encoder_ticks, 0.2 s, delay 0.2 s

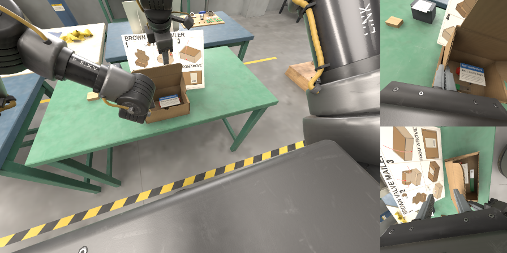R joints 127 7 -114 85 -70 15 78, 626 -83 293, 39 -2 -92, -92 -1 -39, 48. L joints 111 -5 -126 115 -74 -42 35, 581 55 129, 80 0 -60, 1 -100 2, 2. Torso joints 673. Base. Camera 117 -21 556, 52 -17 -83, -31 -95 0
3489,2125,753,3018,1253,2217,2933,48,3316,1989,613,3351,1211,1572,2447,2,673,0,0,2048

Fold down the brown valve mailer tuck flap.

3446,2140,765,3062,1255,2201,2980,48,3314,1990,612,3347,1214,1571,2443,0,673,0,0,2048
